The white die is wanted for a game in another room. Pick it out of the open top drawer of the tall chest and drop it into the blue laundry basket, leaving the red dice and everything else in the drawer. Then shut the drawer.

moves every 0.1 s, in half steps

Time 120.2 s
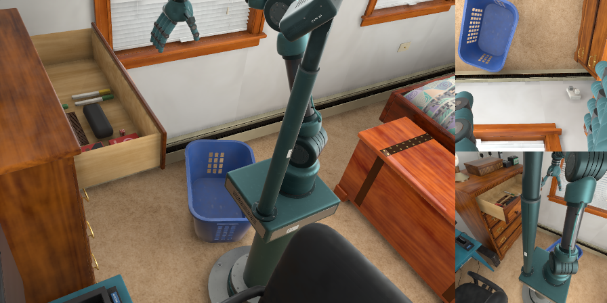C543 R487684579500600500413500451126t500424645i535574647m512574647r488574647l465574647

Rt500501500i500501499m500499500r500499500l500501499
Rt500494496i500514493m500498500r500498500l500514493
Rt500507503i500515493m500484505r500484505l500515493
Rt500521507i500515492m500484504r500484504l500515492
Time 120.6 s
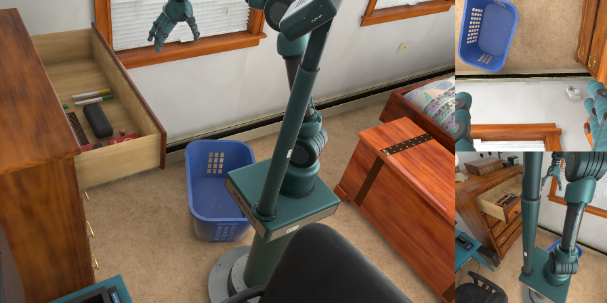C543 R487684579500600500413500451124t500424644i535586641m512567649r488567649l465586641

Rt500523508i500514491m500484504r500484504l500514491
Ri500514490m500484503r500484503l500514490
Rt500513503m500484502r500484502
Rt500508501m500484501r500484501
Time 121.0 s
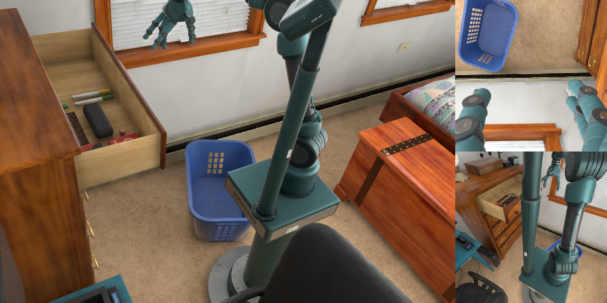C543 R487684579500600500413500451085t500444651i535600631m512547653r488547653l465600631

Rt500506500i500503497m500485500r500485500l500503497
Rt500506500m500488499r500488499
Rt500508500i500501499m500490499r500490499l500501499
Rt500510500m500492499r500492499
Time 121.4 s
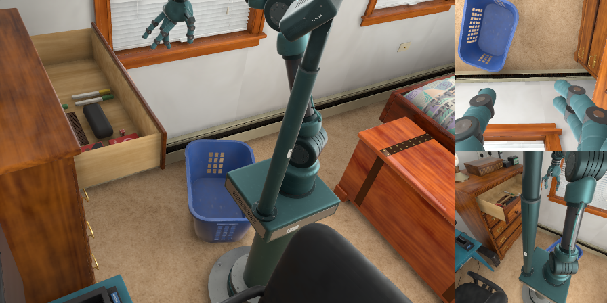C543 R487684579500600500413500451065t500450651i535602629m512533652r488533652l465602629

Rt500511499m500494498r500494498
Rt500511499m500495498r500495498
R497500497t500510498m500496498r500496498
R486500482499496503500t500510498m500496498r500496498
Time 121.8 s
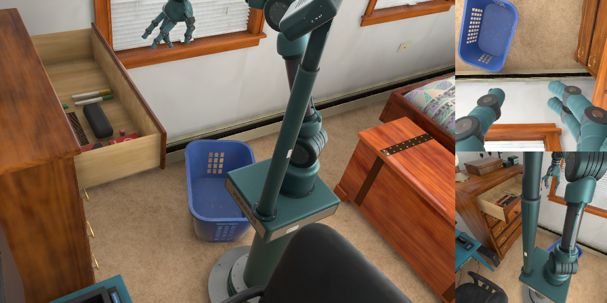C543 R487684579500600500413500451047t500461650i535602629m512527650r488527650l465602630

R472502462501492506500t500510497m500496498r500496498
R460502439500488509500t500510496m500496497r500496497
R454502420497486512500t500510496m500497498r500497498
R454500405493484514500t500509496m500498499r500498499
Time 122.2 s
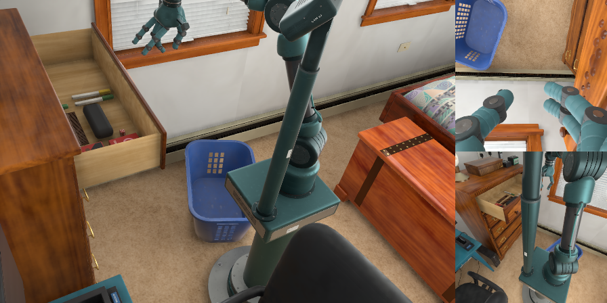C543 R479685566494600499417494444032t500471647i535602630m512522647r488522647l465602630

R459500391490484513500
R466498384488484512500
R474498382485484511500
R486496379483486510500
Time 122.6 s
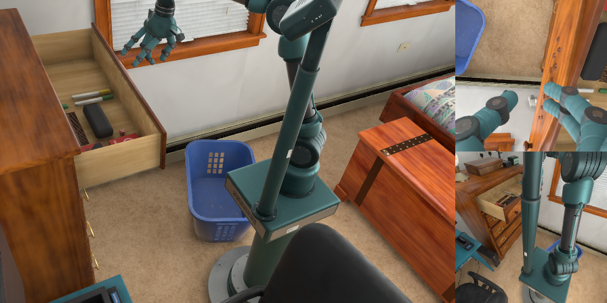C543 R473684545487599491424484436028t500476645i535602630m512521647r488521647l465602630

R495496380482486508500
R506494379481486506500
R514494384479484503500
R524492391478486501500
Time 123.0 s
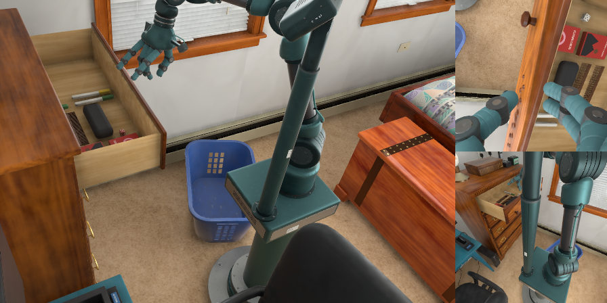C543 R475683522486596478431474432027t500476645i535602630m512521647r488521647l465602630

R529492402479486498500
R531490421481488497500
R525494439485490496500
R518496466
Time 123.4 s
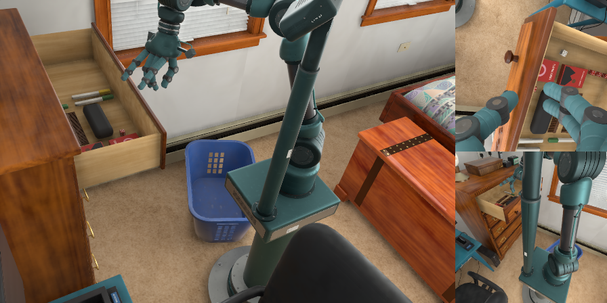C543 R480681507489594467436468430027t500476645i535602630m512521647r488521647l465602630

R507500486
hold
hold
R497502499
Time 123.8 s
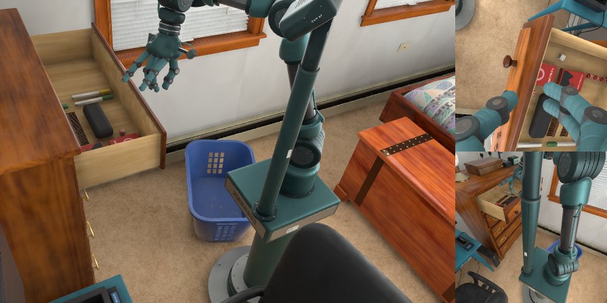C543 R481681506490594467436468430027t500476645i535602630m512521647r488521647l465602630

R486508489499504498500
R470516476498510495500
R450526461498516490500
R436534449497520488500
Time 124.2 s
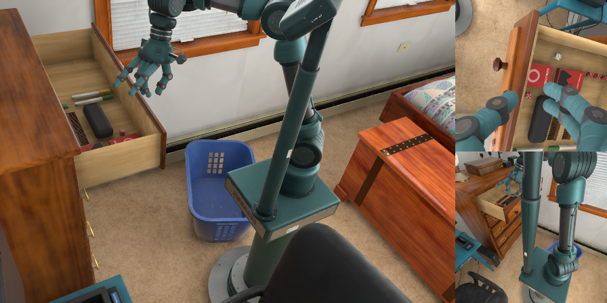C543 R474684501491594466430470435027t500476645i535602630m512521647r488521647l465602630

R430542441496522486500
R428546440496524486500
R430554441495524485500
R435560441495524485500
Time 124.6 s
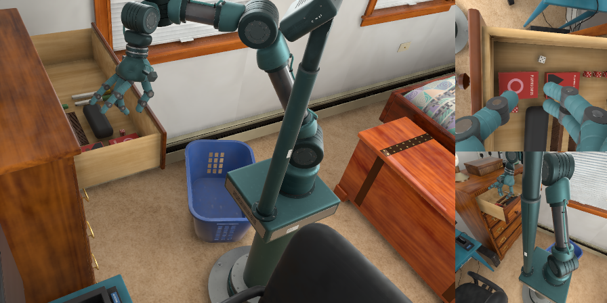C543 R461694490496594465418477448027t500476645i535602630m512521647r488521647l465602630

R445570445496524486500
R458574451495524489500
R476574460494522492500
R489574470495520493500
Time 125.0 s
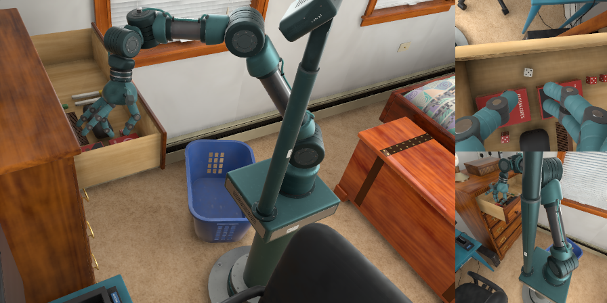C543 R454708481498593463409483462027t500476645i535602630m512521647r488521647l465602630

R498564477496516495500
R503556481497512497500
R503546488497508497500
R506536489
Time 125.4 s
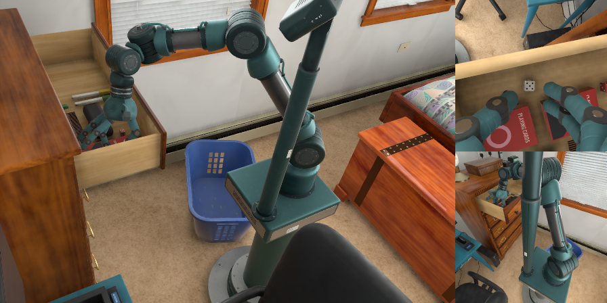C543 R455718477498592461406484469027t500476645i535602630m512521647r488521647l465602630

R504520494
R501506497500502500500
R500500500
hold
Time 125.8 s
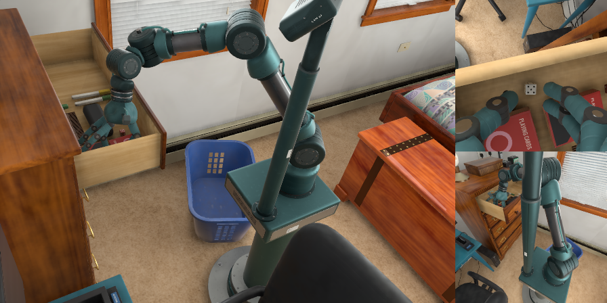C543 R455720476497592461406485470027t500476645i535602630m512521647r488521647l465602630

hold
R498510496
R498518495
R494526492
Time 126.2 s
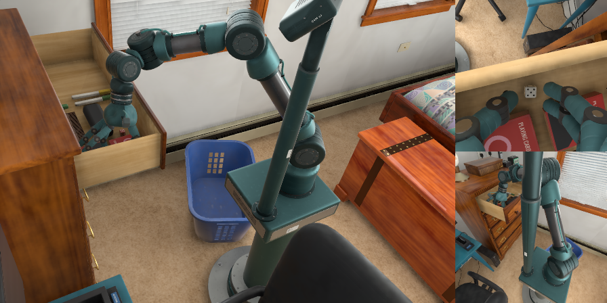C543 R455722476498592461406485470027t500476645i535602630m512521647r488521647l465602630

R495524493
R497528493
R499530494
R500528496
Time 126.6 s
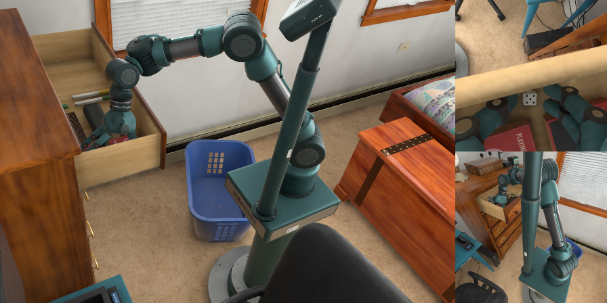C543 R454728474498592461406485470027t500476645i535602630m512521647r488521647l465602630

R498522496
hold
hold
hold
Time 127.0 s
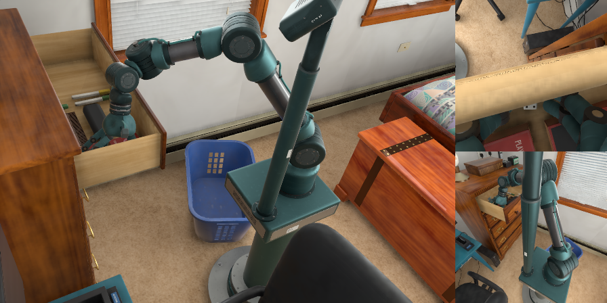C543 R454730474497592461406485470027t500476645i535602630m512521647r488521647l465602630

Rt500503501m500498501r500498501
Rt500506499r500495499
Rt500506499
Rt500507498m500498500r500495498
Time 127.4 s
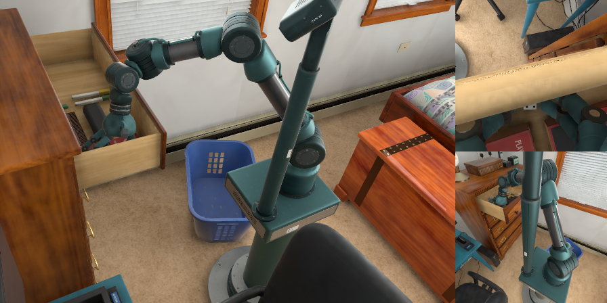C543 R454730474497592461406485470020t500480644i535602630m512520648r488517646l465602630

Rt500506499m500497500r500495499
Rt500506499r500495499
Rt500505499m500497500r500496498
Rt500505499m500497499r500496498
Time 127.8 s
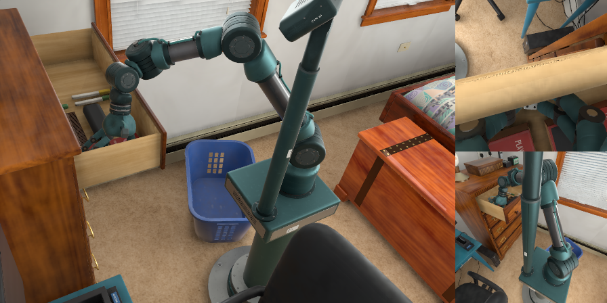C543 R454730474497592461406485470013t500485643i535602630m512517648r488514645l465602630

Rt500505499m500497499r500496498
Rm500497499
Rm500497500
Rr500495499
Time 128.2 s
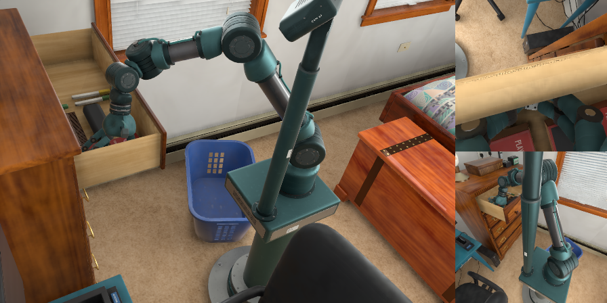C543 R454730474497592461406485470010t500486644i535602630m512514647r488514645l465602630

Rm500497500
R501494502
R501482502
R501468506
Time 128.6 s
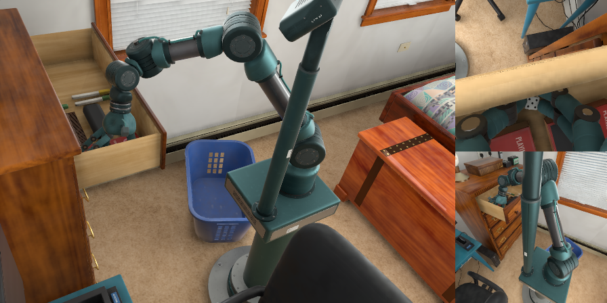C543 R454728474497592461406485470009t500486644i535602630m512511647r488514645l465602630

R499454512
R497440517501502502500
R497428523
R501416528501502502500
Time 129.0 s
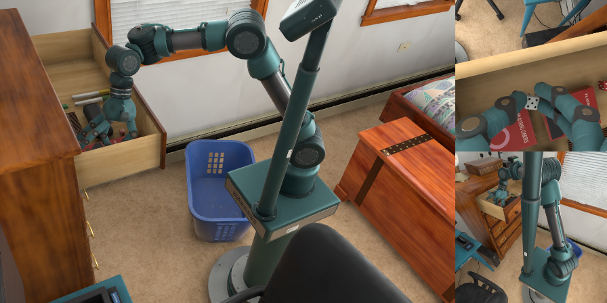C543 R453716478496592461406484471009t500486644i535602630m512511647r488514645l465602630

R506408533502502504500
R519404533
R536404537500500504500
R553410540
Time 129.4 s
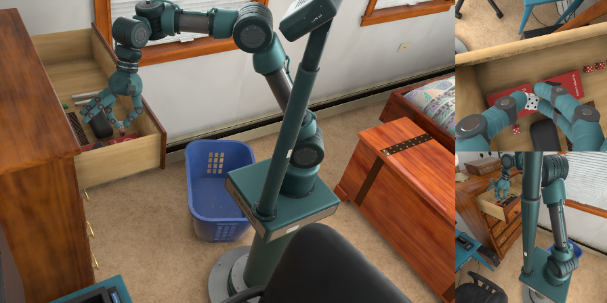C543 R458697485493592462406481471009t500486644i535602630m512511647r488514645l465602630

R563418540497498503500
R562432536
R558442531496496502500
R541462523
